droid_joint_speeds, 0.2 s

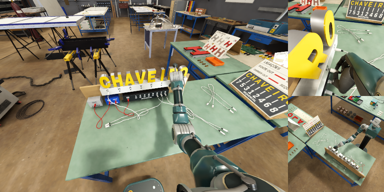R joints 39 12 8 78 -13 -88 91, 683 -367 148, 53 22 -82, -5 -96 -29, 1, tips 16 34 106, 19 56 108, 7 45 64, -10 43 57, -22 41 52. Torso joints 767. Base. Head -11 46. Camera 133 -20 670, 68 -14 -72, -20 -98 0

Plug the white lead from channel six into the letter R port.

[0.02, 0.00, -0.01, 0.00, -0.01, -0.03, 0.00, 1.00, 0.000, 0.000, 0.000, 0.000, 0.000, 0.000, 0.000, 0.000, -0.005, 0.000, 0.000, 0.000, 0.000, 0.000, 0.000, 0.000, 0.000, 0.000, 0.00, 0.00, 0.00]
